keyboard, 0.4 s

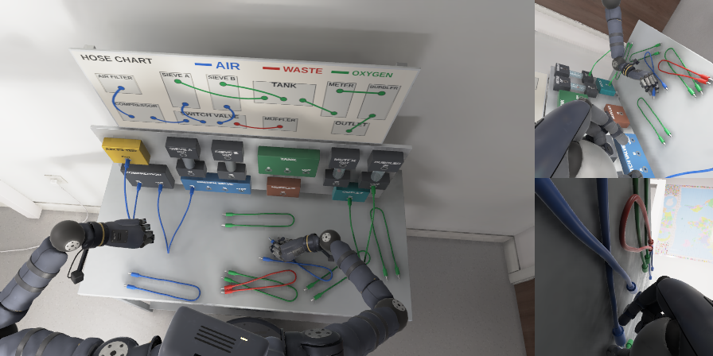R 26 1431 390, -60 59 54, -67 1 -74, 14, tips 15 27 125, 15 67 126, 6 44 74, -10 40 66, -22 39 60. L -358 1072 318, 5 91 42, -99 0 12, 19, tips 15 -23 124, 15 -71 125, 6 -43 74, -10 -40 66, -22 -39 60. Base. Camera 1442, 0 91 42, 100 1 0

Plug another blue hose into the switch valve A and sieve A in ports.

R> a1 f2 x9 thumb 0 7 0 index 0 -7 0 L> x1
